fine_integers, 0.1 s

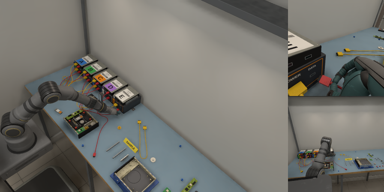R 606 -153 33, 57 16 -81, 26 -97 -1, 0, tips 15 32 90, 16 45 92, 5 38 53. Base. Camera -49 -870 1203, 55 43 -72, 69 -72 10
60561,-15282,3296,-28816,-3757,-9407,0,1515,3245,9050,1616,4473,9171,541,3775,5290,0,0,0

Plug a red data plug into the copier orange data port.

61267,-15150,3277,-28751,-3833,-9477,0,1503,3632,8830,1678,4163,8956,540,3784,5425,0,18,0
